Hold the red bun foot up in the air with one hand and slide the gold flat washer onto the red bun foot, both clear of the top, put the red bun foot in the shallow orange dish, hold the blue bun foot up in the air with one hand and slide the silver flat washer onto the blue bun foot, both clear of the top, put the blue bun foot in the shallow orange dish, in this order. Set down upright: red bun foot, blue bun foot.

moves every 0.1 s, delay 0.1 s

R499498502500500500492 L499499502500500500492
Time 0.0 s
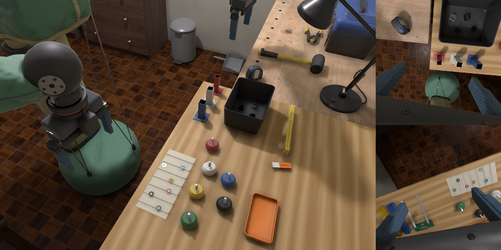C549 R446622336500600500550500587110e323585315 L544622466500600500450500413110e522545590

R500495502501501500500 L498500498499501500500
R500489502502504500500 L495502492498503500500
R502482503504508499492 L490505484497507499492
R504475504507511499500 L485508474496510498500
R507473505509513499492 L482511467495512498492e508509469
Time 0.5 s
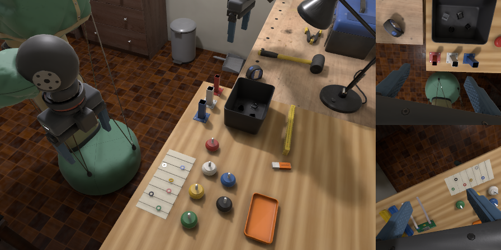C549 R447615337501600507559494581094e324584314 L540624458501600496442498418094e523547585

R511473506510515498500 L479513462494514498500e508510465
R515476507510516498492 L477514460494516498492e507510466
R518481509510516499500 L478513461494516498500e506512465
R521485511510516499494 L479512463494514499492e505513467
R523487511510516498500 L480511466494513499500e505516469
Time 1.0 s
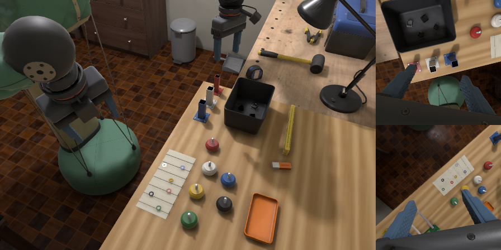C549 R456605340508597524579480557072e331585314 L529632436502599486422492438070e526551569

R524491512509515498500 L485508474495510498492e503512474
R526494514509516498500e524510502 L489505482496507499500
R528500516510516498500e522511502 L493503491497504500492
R529499517510516498500e522510503 L497498496498502500500
R528505517510516498500e523516504 L499500501500501500492
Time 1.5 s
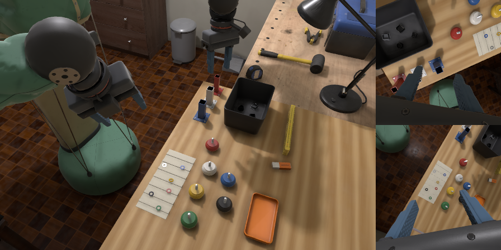C549 R471603347519591537591470527072e339588315 L524635427501598480415490448054e527553563

R530507519510516498500e522515504
R529509519510515498500 L500498502500500500492
R530512521510516498500
R529514522510516498500 L499499502500500500492
R528514522509516498500 L499499501
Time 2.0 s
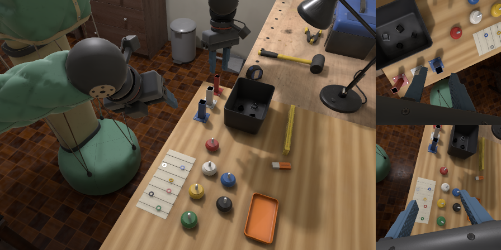C549 R487609358534582546594465493072e346595317 L524635427501598480415490449030e527553562

R528516523509516498500 L499498501500500500492
R527517524510516498500
R526519525510516498500
R526521525510516498500
R524522526510516498500
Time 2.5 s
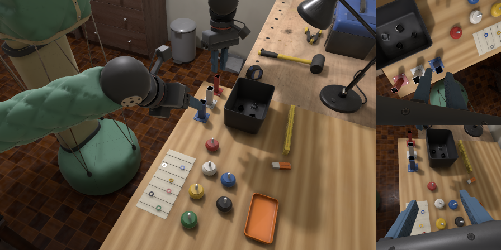C549 R502620370550572548586468460072e352606321 L524635427501598480415490449022e527553562

R523522525509516498500 L500499502
R521522525509516498500
R519522524510516498500
R517522523510516498500
R515522521509516498500
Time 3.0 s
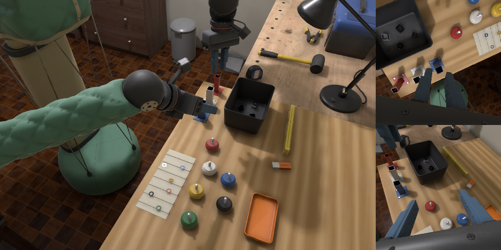C549 R513633383565562543568476431072e356617326 L524635427501598480415490449022e527553562

R513521519509516498500
R512521518510516498500
R510521516510516498500
R508520514510516498500
R506518511509515498500
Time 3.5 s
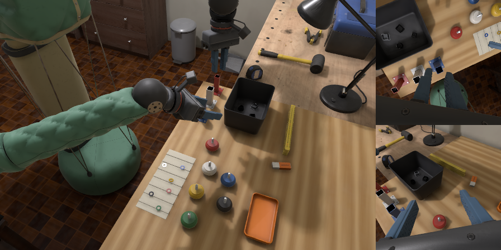C549 R520645391578553532544489411072e357632333 L525635427501598480415490449022e527553562

R504515508509514498500
R502511503507512499500
R500508502505509499500
R500503501503505499500
hold
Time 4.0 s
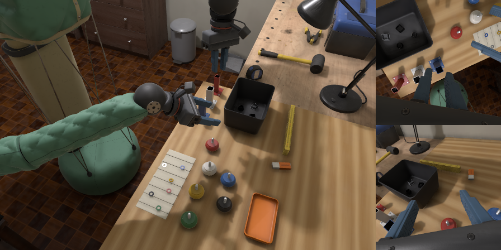C549 R521651393584548523526500404072e356644341 L525635427501598480415490449022e527553562

R499499501500501500500
R499499501e505498499
hold
hold
hold
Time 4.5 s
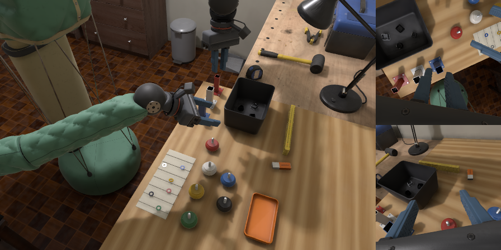C549 R521651393585548522526500403072e356644341 L525635427501598480415490449022e527553562

hold
hold
R499497502 L498497502
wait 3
R499500501 L499501501
R499505501e505506501 L499506501e501513495
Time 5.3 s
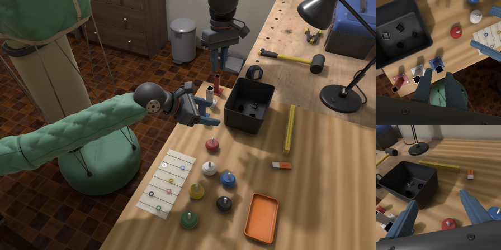C549 R521651393585548522526500403072e356644341 L524635428501598480415490449022e527553562

R499513502e505514501 L499512501e501521495
R499520501e505521502 L499520501e501526495
R500524501e504522502 L500524500e501527494
R499524501e504522502 L499524501e501527494
R499520501e505522502 L499520501e501525495
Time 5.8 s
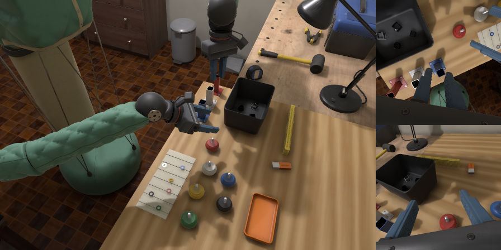C549 R521663393584549523526500403072e356654341 L524647428501598480415490449022e528565562

R499517501e505520501 L499517501e500523495
R499517501e505519501 L499517501e500524495
R499518501e505519501 L499518501e501524495
R499517501e505519501 L499518501e500523495
R499517501e505519501 L499517501e500523495
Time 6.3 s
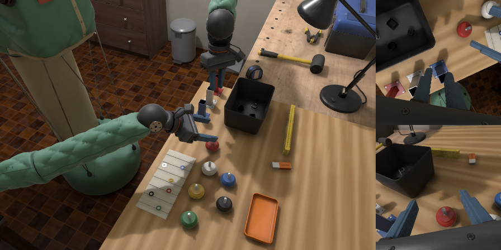C549 R521673393585548522526500403072e356665342 L524657428501598480415490449022e528575562

R499517501e505519501 L499518501e500523495
R500516501e505519500 L499517501e500523495
R500513501e506518499 L499512501e500521496
R499506501e506511499 L500505500
Re505503501
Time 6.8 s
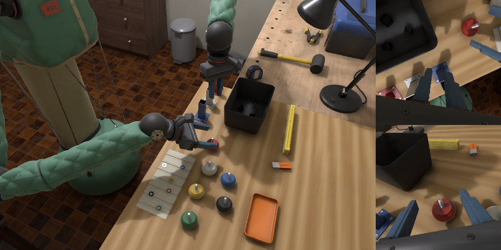C549 R521681393585549522526500403072e356674341 L524665428501598480415490449022e527584562

L499498501
R499499501
hold
hold
R501504501
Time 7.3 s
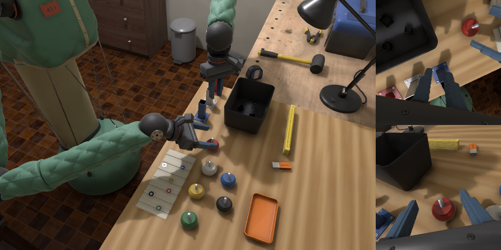C549 R521681393585548522526500403072e356674341 L524665428501598480415490449022e527584562

R502510501
R503515502
R504517502
R504516501
R503514500
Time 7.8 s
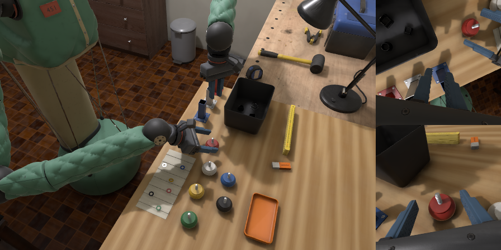C549 R523689393585548523526500403072e357677344 L524665428501598480415490449022e527584562

R502508501
R500503501499499500500
R499499501
R499498501500500500492
hold
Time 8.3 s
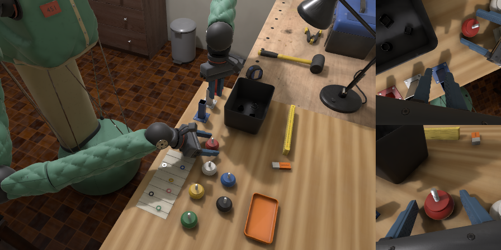C549 R524691393584549523526500404071e357678344 L524665428501598480415490449022e527584562

hold
R499499501500500500492
hold
R499499501500500500492
hold
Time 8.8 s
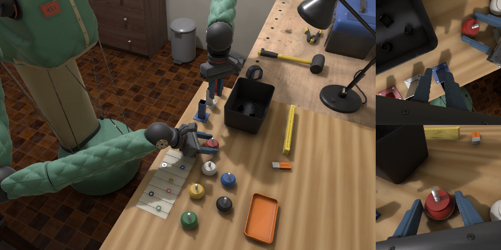C549 R524691393584549523526500403049e357678344 L524665428501598480415490449022e527584562

R499498501500500500492
hold
R500499500500500500492
hold
R499499501
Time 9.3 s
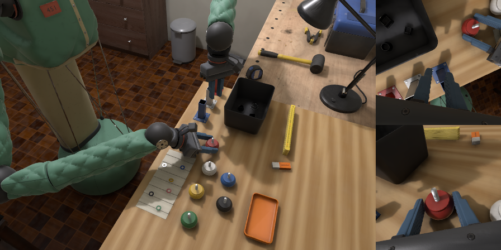C549 R524691393584549523526500403048e357678344 L524665428501598480415490449022e527584562

hold
hold
R499491501 L495501493498502499500
R500482499 L490504484497505499500
R503475489500498500500 L484508472496509499500
R505473479500495500500 L479511463495513498500e501515465
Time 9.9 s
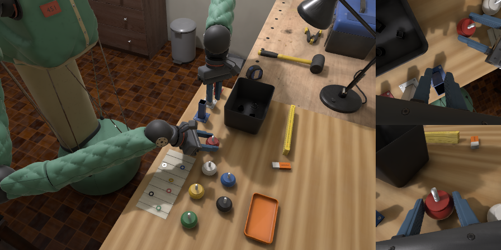C549 R524686392584549524527500404048e358675342 L521667421500597477411490455022e528586557

R508473465500494500500 L474513455494515498500e499515457
R511476456499494500500e511464478 L474513452494514498500e498517455
R512480451499494500500e512466484 L473514452494514498500e497521454
R513479450500494500500e514472491 L473511452493515497500e495520454
R512487451500494501500e511491498 L472514454493515498500e493524455
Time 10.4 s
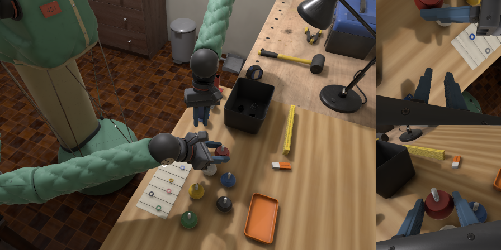C549 R531675368581549533538500407048e361658332 L508675395496594467402490482022e527593535

R514487450499494500500e521491500 L473513453493515498500e491524455
R514491453499494500500e524493503 L474514453493515498500e489525455
R513492455499494500500 L473515453493516498500e487526455
R508498469500495501500 L475514457493516498500e486528459
R505499480500496500500 L476514460492517497500e485530462
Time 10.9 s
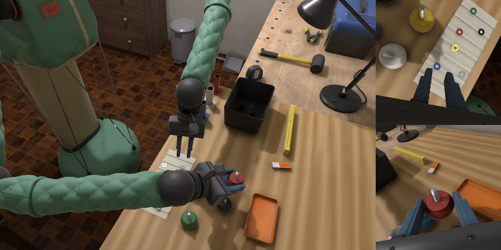C549 R538672344576550542548500412048e370654332 L494684369489590459401493513022e522604513

R502499491499498500500 L480513468492517497500e486529469
R500499499499499500500 L484511476493515498500e488526477
L490508485494511498500
L495504492496508499500
L498501498498504500500
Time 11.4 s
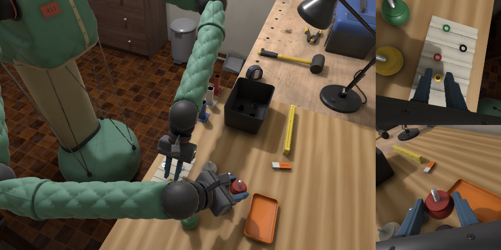C549 R538672341575550543550499414048e371654333 L487690356481586453407499537022e518613504

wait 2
L499498501
L499499501
L498501502501500499500
L498504502502501499500
L498505501
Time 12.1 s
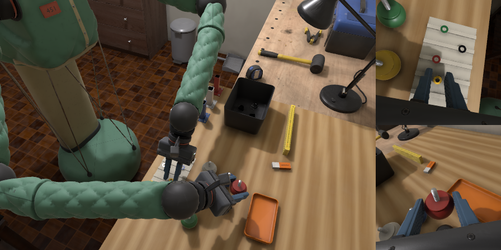C549 R538672341575550543550499414048e371654333 L486691356481586454408500538022e517614503

L499505502501500500500
hold
hold
L500500502
L500500503500500500497
L500500503500500500496
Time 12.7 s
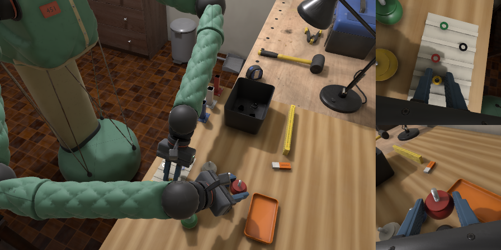C549 R538672341575550543550499414048e371654333 L486693356481587455408500539022e517615503

hold
hold
L499499501500500500497
hold
hold
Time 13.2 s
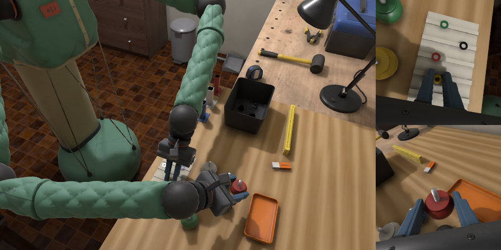C549 R538672341575550543550499414048e371654333 L486693356480587455408499539016e517615503

hold
L500499501
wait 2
L500491501500500500493
L500481502
L504468503501499500500e501485497
L510459505502497499500e502479498
L519455507503495499500e503477501
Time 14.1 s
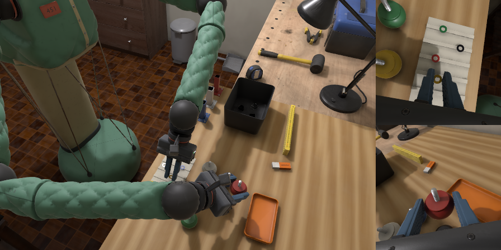C549 R539672341575550543550499414048e371654333 L488684357481588455407499537015e519607505

L526456508505494499500e502476501
L533459506506494499500e499479497
Re509500505 L539461503505494499500e498482494
L542467499505493499500e496486488
Re509507504 L543472495506493499500e493491482
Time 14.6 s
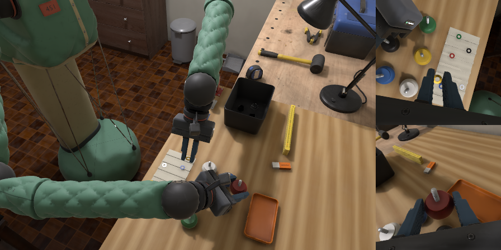C549 R538672341575550543550499414048e371654333 L505662359487591461404498527015e520593506

L544472488506493498500e488489472
L543478483505493498500e484493464
Re509501504 L542482476506492498500
R500496501 L540486472506492498500
R501492502500500500500 L531495471506491497500
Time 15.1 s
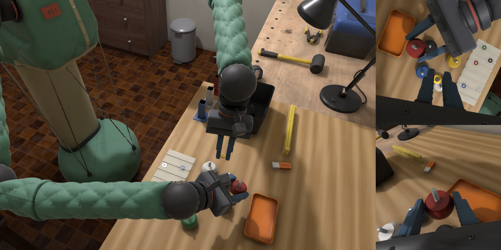C549 R539672341575550543550499414048e371653332 L529650349493596471401497513015e512586489

R502490504 L524505475506491497500
R504485503 L515507483506493498500
R504486503 L507508493504494498500
R502490503 L502505499
R501494503
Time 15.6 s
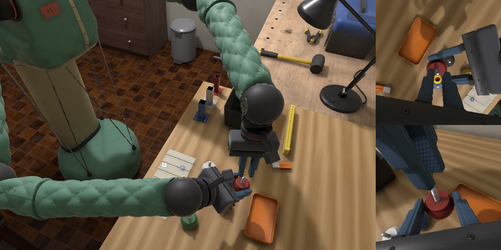C549 R540667342575550543550499414048e373651332 L539654339499598480400499500015e502589473

L499498502500500500500
hold
hold
R499498501 L499502502502500501500
L499505502503500502500
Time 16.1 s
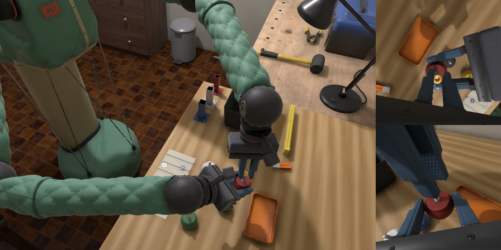C549 R540667342575550543550499414048e373651332 L539654339499598481400499500015e501589472

R499498501 L499504502
L499502502
L499501503500500500500
R499497502 L499501502
L499500502
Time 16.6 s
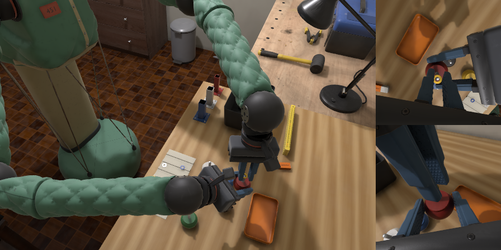C549 R540667342575550543550499414048e373651332 L539657339497599483400497500015e500591470

L499500502
L499500502
hold
R500498502
hold
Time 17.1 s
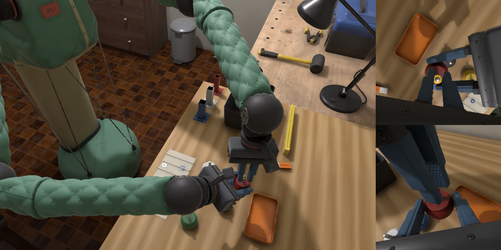C549 R540666342575550543550499414048e373651332 L539657339497599483400497500015e500592470

hold
L499501502
L499505502
L499507502
L499506502
L499506502
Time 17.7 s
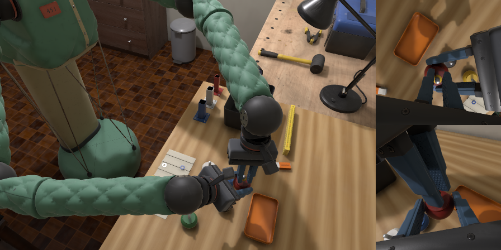C549 R540667342575550543550499414048e373651332 L539660339497599483400497500015e499594470

L499506502
hold
L499500503
hold
hold
